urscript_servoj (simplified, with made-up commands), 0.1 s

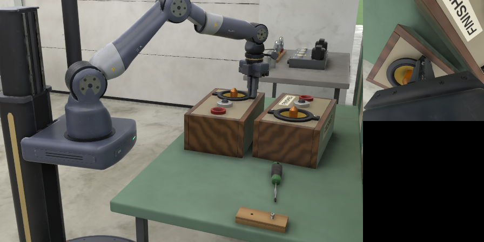R joints -39 59 44 0 77 168, 540 390 150, 0 0 -100, 78 -63 0, 9. Torso joints 465. Base. Camera 673 -1136 575, -24 91 -33, 97 26 0
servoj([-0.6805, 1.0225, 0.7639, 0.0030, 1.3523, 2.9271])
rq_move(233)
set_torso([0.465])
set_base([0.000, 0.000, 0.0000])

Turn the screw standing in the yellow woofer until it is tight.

servoj([-0.6801, 1.0236, 0.7619, 0.0029, 1.3550, 2.7261])
rq_move(198)
